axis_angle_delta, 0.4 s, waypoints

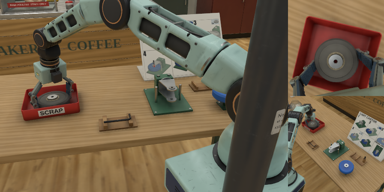R 679 348 17, 23 8 -97, 37 -93 1, 124. Base. Camera -267 366 509, 81 -35 -47, -40 -92 -1

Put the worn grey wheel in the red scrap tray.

position: 0.0 0.0 -0.3; rotation: 0.85 -0.25 -0.47 0.1; gripper: 13.8
base: 0.0 0.0 0.0
